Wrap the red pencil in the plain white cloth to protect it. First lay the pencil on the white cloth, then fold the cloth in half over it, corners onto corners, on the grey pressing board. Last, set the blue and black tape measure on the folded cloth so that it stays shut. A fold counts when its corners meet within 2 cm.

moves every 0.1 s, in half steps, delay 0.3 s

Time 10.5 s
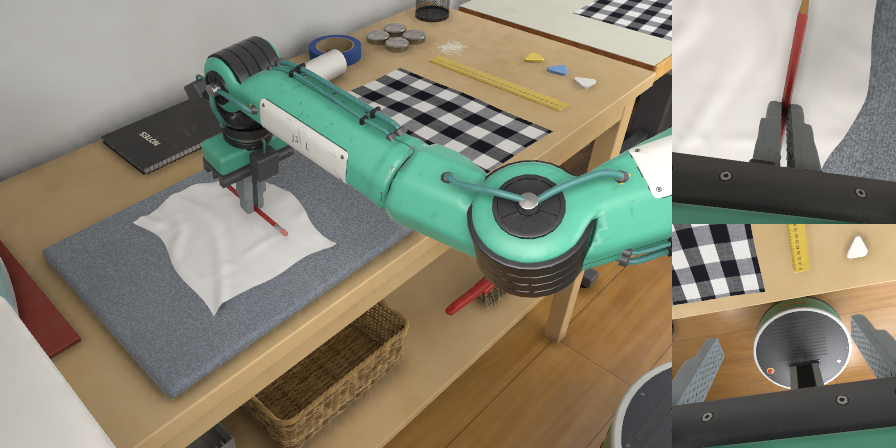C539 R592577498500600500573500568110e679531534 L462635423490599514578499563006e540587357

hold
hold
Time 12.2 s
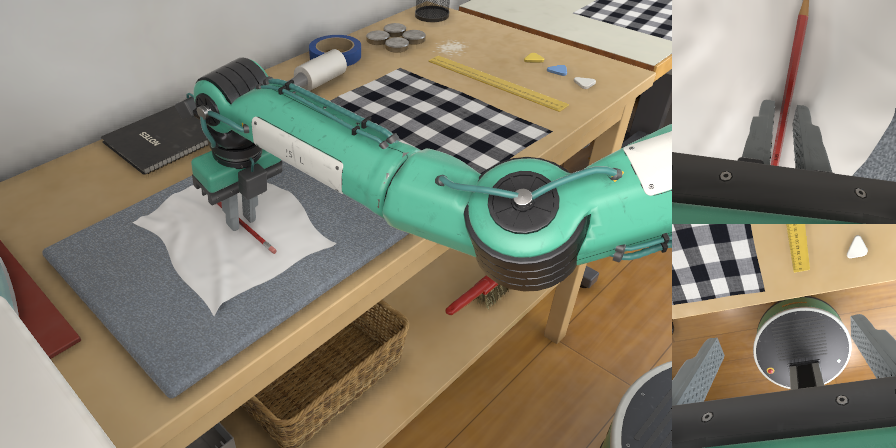C539 R592577498500600500573500568110e679531534 L461639422489598514578500563017e541589357

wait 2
L504476500
L504458494497502499500e493478503
L499450470488516497500
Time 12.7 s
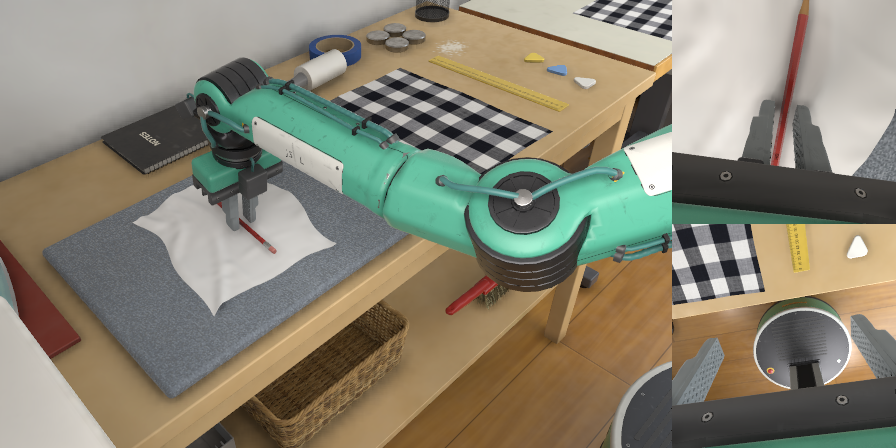C539 R592577498500600500573500568110e679531534 L461639422489598514578500563017e541589356

L498458444478530495504
L497474427472540491500
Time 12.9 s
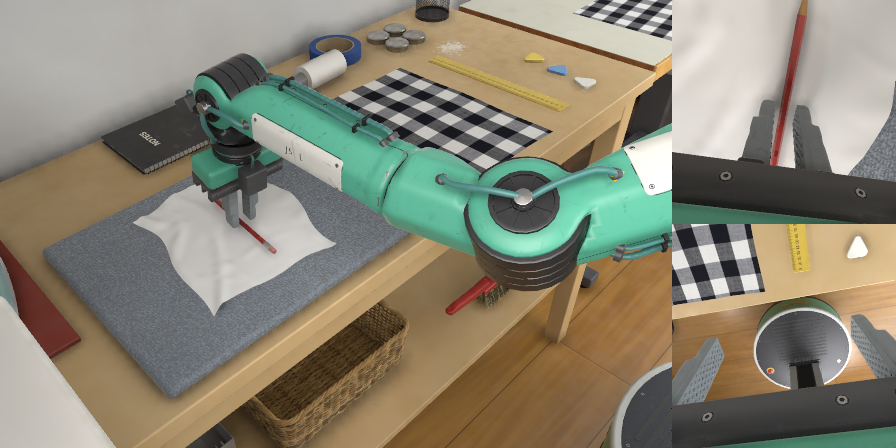C539 R592577498500600500573500568110e679531534 L461635422489599513578500562017e540587356

L495488418469544490500
L495494414467546491500
